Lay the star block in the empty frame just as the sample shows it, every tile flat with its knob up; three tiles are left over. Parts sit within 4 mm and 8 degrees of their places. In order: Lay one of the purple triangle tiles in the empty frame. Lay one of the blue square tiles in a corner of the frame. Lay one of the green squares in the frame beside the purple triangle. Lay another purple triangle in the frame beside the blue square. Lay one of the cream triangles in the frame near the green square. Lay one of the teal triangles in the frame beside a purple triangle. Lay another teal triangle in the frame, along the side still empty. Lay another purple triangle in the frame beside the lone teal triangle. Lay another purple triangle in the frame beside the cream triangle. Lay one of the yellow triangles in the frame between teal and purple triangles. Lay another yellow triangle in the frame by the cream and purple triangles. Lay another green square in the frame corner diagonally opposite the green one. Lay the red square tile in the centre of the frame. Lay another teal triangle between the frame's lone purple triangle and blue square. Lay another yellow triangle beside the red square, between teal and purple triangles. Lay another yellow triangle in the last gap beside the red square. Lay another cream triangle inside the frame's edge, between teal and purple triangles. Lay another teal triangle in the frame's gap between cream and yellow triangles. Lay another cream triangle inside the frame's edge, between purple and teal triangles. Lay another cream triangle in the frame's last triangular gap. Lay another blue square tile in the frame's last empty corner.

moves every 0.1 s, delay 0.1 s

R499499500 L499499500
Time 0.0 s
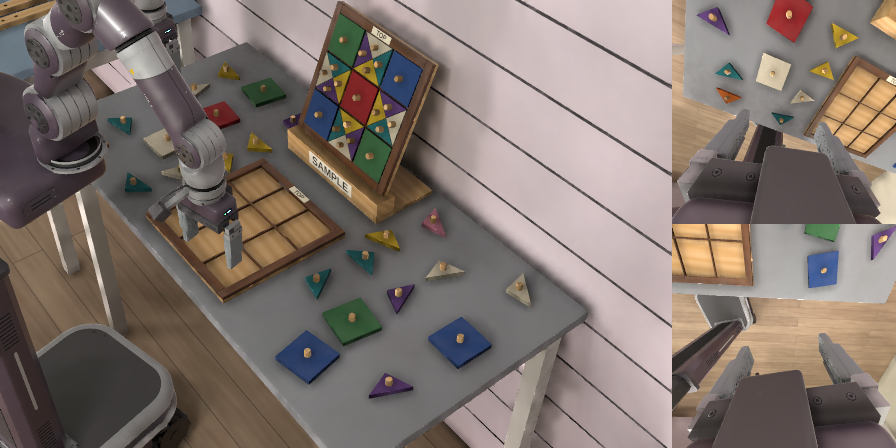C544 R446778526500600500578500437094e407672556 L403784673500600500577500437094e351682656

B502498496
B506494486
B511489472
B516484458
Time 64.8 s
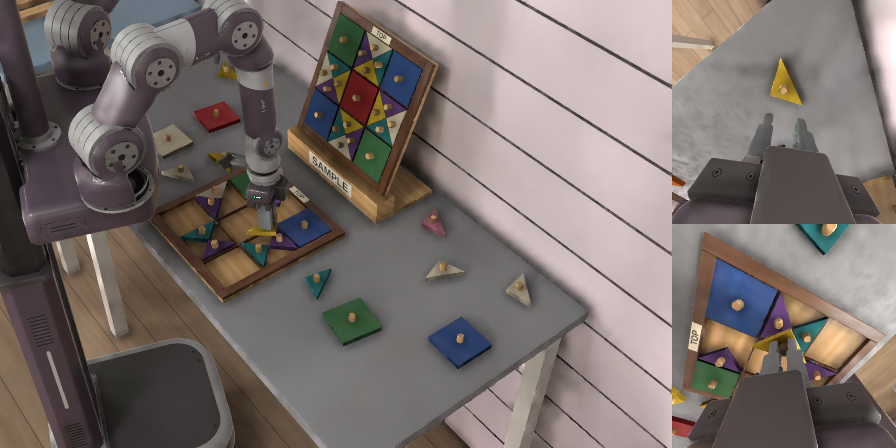C544 R464831596500600500474500403013e454704589 L429830751500600499600500492031e406723708

R492513501501507500500 L500512514
R497510499 L500510505
R499505499 L500505500
hold
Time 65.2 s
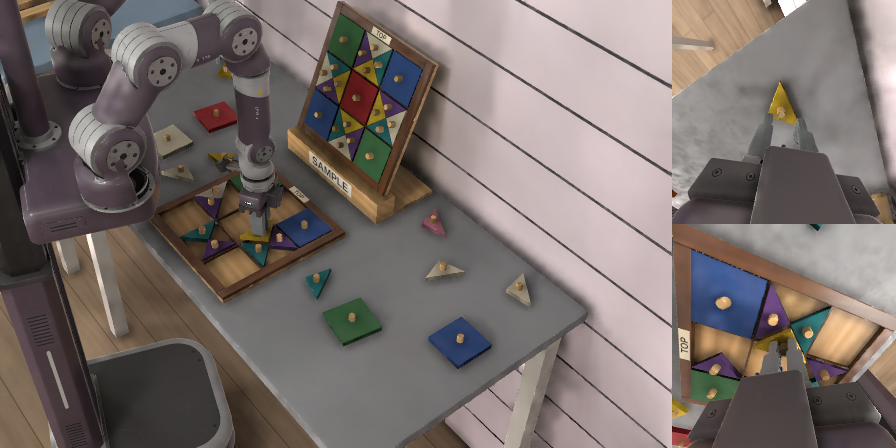C544 R460836597500600500464500407013e453709591 L428836759500600500600500496031e405733711

L499499499
R500499499500500500500
hold
hold
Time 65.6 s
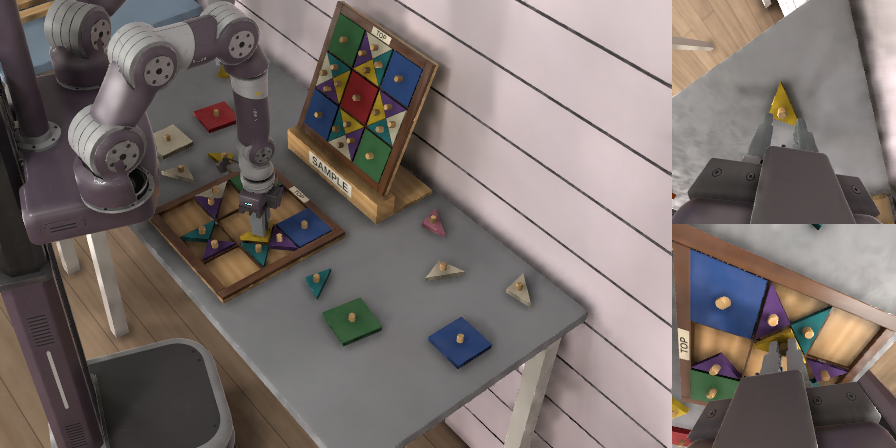C544 R460836597500600500464500407013e452710590 L428836759500600500600500496031e405733711

L500498498
L501497497
hold
hold
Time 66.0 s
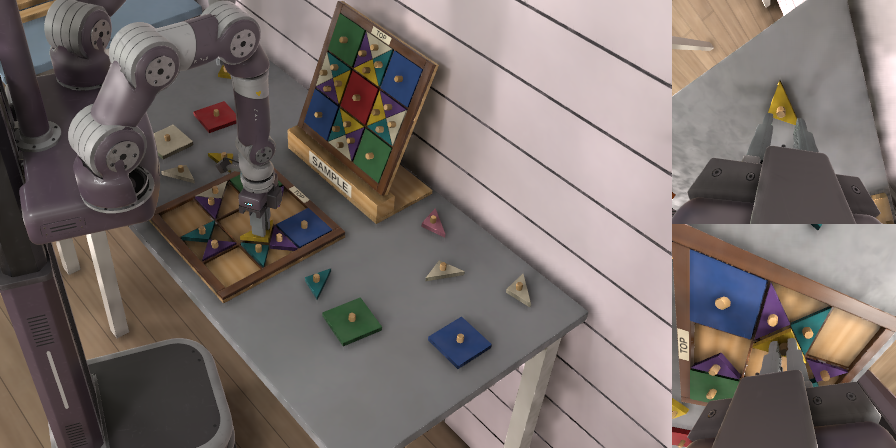C544 R460836597500600500464500407013e453709591 L429836758500600500600500496031e405733711

L499499499
hold
R499500498 L499499500
R499502498 L498499500
R499505498 L497500501
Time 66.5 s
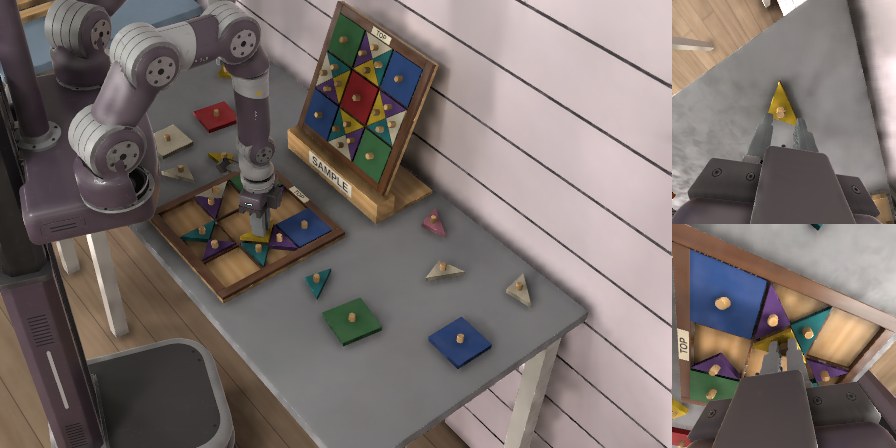C544 R460837596500600500464500407013e453710591 L429836759500600500600500496031e405733711

R500506499 L496503503
R500506499 L497505504
R499507499 L498506502
R499506499 L499506500
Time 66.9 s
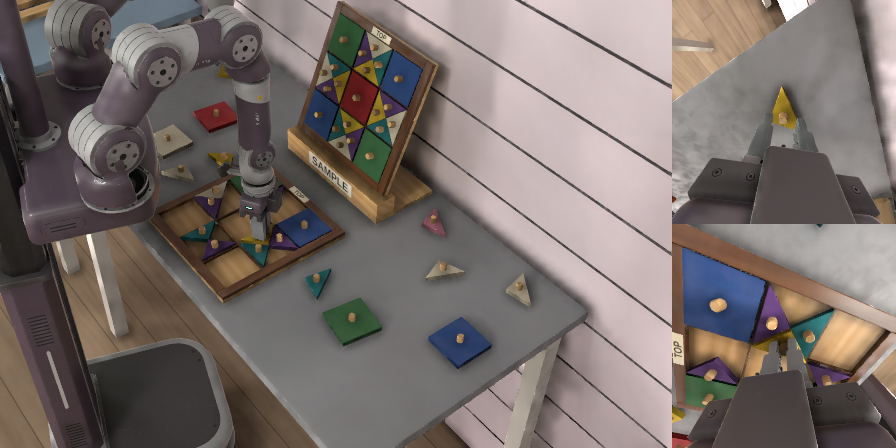C544 R460839596500600500464499407013e453712591 L427838760500600500600500496031e405735711

R499504499 L499508499
R500502499 L499508498
L499506499
L500504499
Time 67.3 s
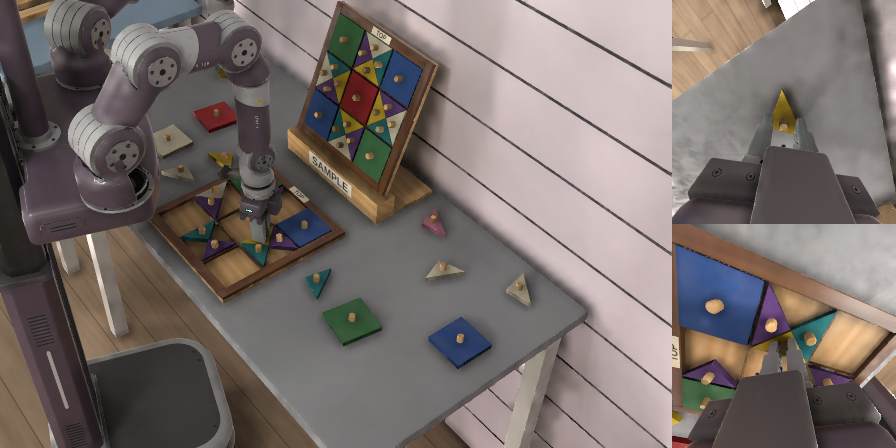C544 R460841596500600500464500407013e453714591 L427842760500600500600500496031e405739712

hold
hold
hold
R499499499
hold
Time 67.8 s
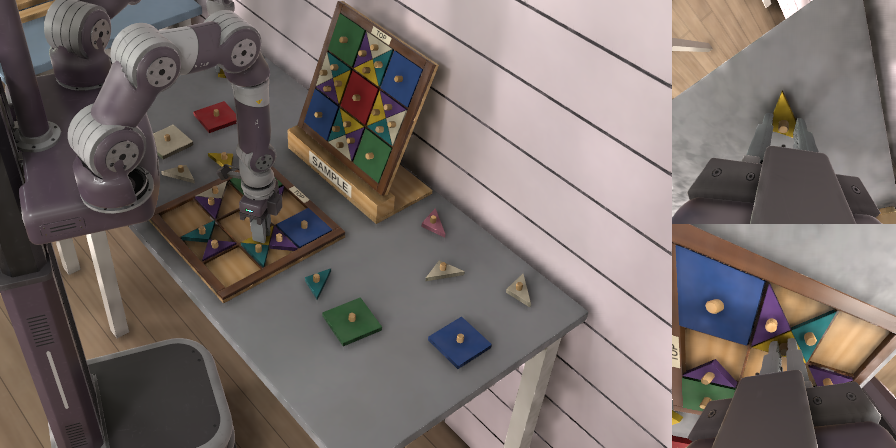C544 R460841596500600500464500407013e453714591 L427843760500600500600500496031e405740712

hold
hold
R499500499500500500519 L499498499500500500468
hold
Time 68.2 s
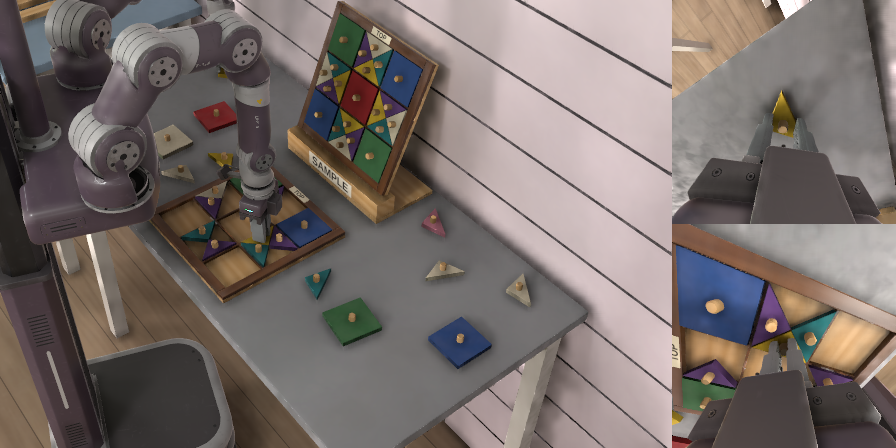C544 R460841596500600500464500407013e453714591 L427843760500600500600500496031e405740712

R500499499
hold
hold
R500494499 L499492498
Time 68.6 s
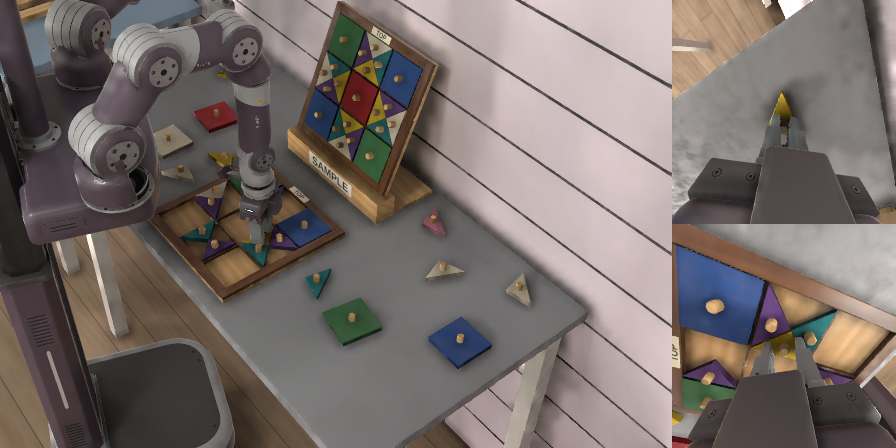C544 R460841596500600500464499407032e453714591 L427843760500600500600500496012e405740712

R500487498 L499483498
R501480496 L500475493500501500500
R503476493500499500500 L500470485500504500500
R509481488500496500500e499484486 L502475472500508500500
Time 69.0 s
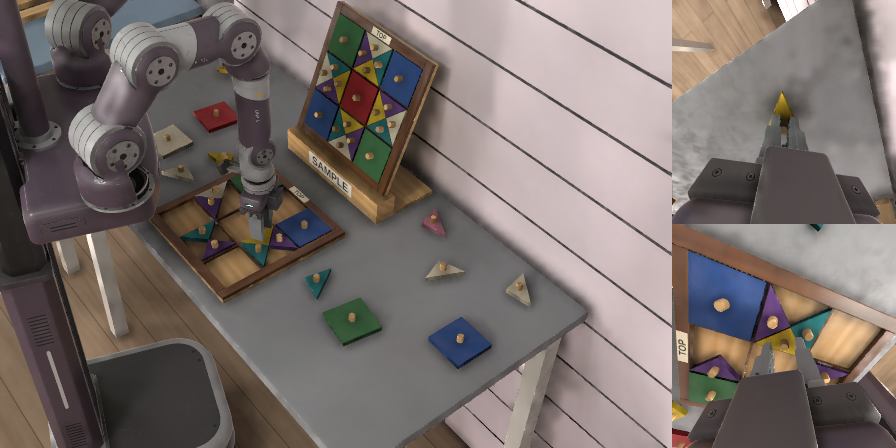C544 R460837596500600500464500407032e453709590 L427838760500600500600500496012e405733711

R513490482500494500500e503493481 L503485458499512500500
R517495478500494500500 L504493449499515500500
R518498478500494500500 L504496447499516500500
R518500478500493500500 L504499445499517501500
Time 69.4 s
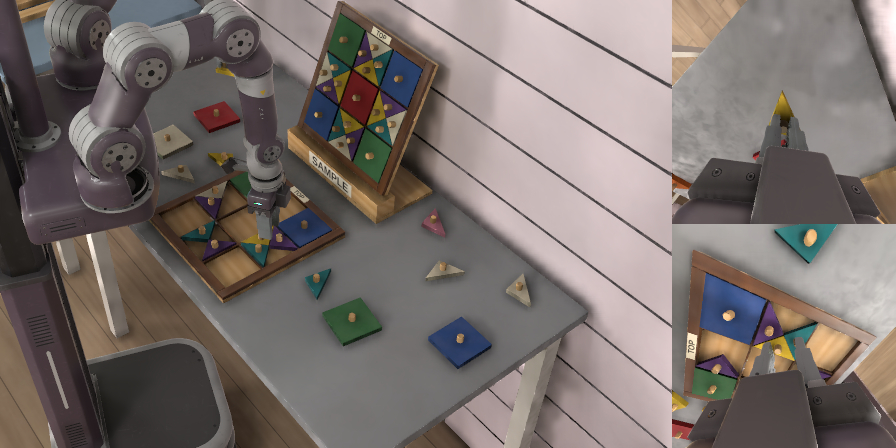C544 R466830590500600500471500404032e454704582 L429830744501600501598500479012e407718705

R518500477500493500500 L504499444499517501500
R518499477500493499500 L504499445499517500500
R518499477499493499500 L504499445499517500500
R518499477499493500500 L504499445499517500500
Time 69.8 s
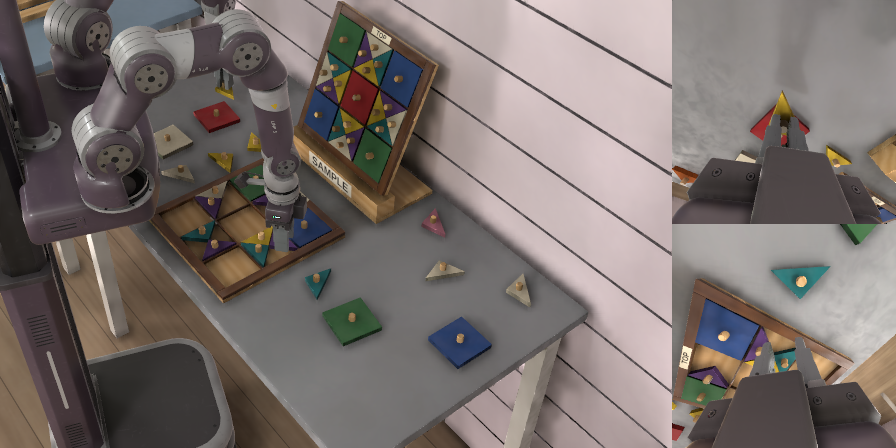C544 R473830582499600501480500402032e459705574 L431830724500600501591500458012e413710695

R518500477500494500500 L504499445500517500500
R518500477500494499500 L504499445500517500500
R518499477499493499500 L504499446499517500500
R518499478499493500500 L504499446499517500500
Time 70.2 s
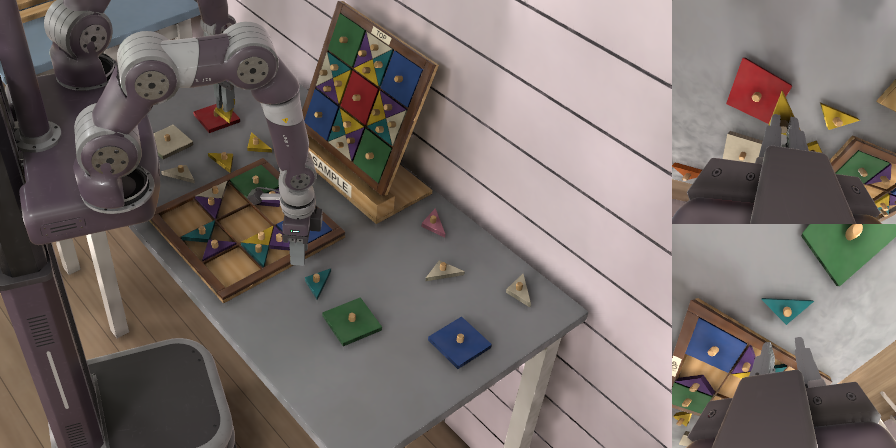C544 R482830571500600501491501400032e463706566 L434830697500600501576501434012e419705683

R518499478500493500500 L504499446499517500500
R518499478500493499500e505502490 L504499446499517499500e511498462
R518499478499493499500 L504500446499517500500
R517499478499494500500 L503500446499516500500
